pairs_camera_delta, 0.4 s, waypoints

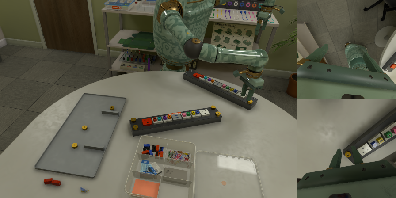R 490 -15 1149, -1 80 60, -29 -58 76, 32. L 714 -439 1463, -1 80 61, -66 45 -60, 110. Base. Camera 763, 1 -80 -61

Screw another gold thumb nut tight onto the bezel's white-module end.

R: position x=-141 y=+12 z=-24 rotation rx=+0.5 ry=-14.1 rz=-10.1 | L: position x=+0 y=+0 z=+0 rotation rx=+0.0 ry=+0.0 rz=+0.0 | base forward=+0 left=+0 turn_left=+0.0
